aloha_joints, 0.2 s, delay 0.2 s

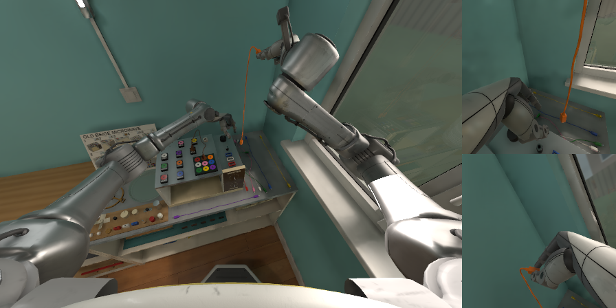R joints 57 36 -36 128 5 -96 125, 680 -100 1480, 71 58 -39, 68 -72 16, 1, tips 16 38 135, 17 62 136, 7 48 68, -11 46 61. L joints 56 26 -47 75 71 -53 25, 752 -5 1096, -24 -42 -87, -87 49 0, 22, tips 14 -24 134, 16 -77 136, 7 -47 80, -11 -43 71. Torso joints 939. Base. Head 0 49. Camera 136 0 1635, 66 0 -75, 0 -100 0
[0.976, 0.459, -0.829, 1.309, 1.231, -0.923, 0.429, 0.21, 0.014, -0.024, 0.134, 0.016, -0.077, 0.136, 0.007, -0.047, 0.080, -0.011, -0.043, 0.071, 0.994, 0.621, -0.621, 2.230, 0.094, -1.678, 2.181, 0.01, 0.016, 0.038, 0.135, 0.017, 0.062, 0.136, 0.007, 0.048, 0.068, -0.011, 0.046, 0.061, 0.939, 0.000, 0.000, 0.000, 0.001, 0.850]

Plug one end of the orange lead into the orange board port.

[0.988, 0.433, -0.835, 1.273, 1.233, -0.913, 0.407, 0.21, 0.014, -0.024, 0.134, 0.016, -0.078, 0.136, 0.007, -0.047, 0.081, -0.011, -0.044, 0.072, 0.994, 0.621, -0.621, 2.231, 0.095, -1.678, 2.181, 0.00, 0.019, 0.046, 0.133, 0.019, 0.053, 0.133, 0.007, 0.048, 0.068, -0.011, 0.046, 0.061, 0.939, 0.000, 0.000, 0.000, -0.001, 0.850]
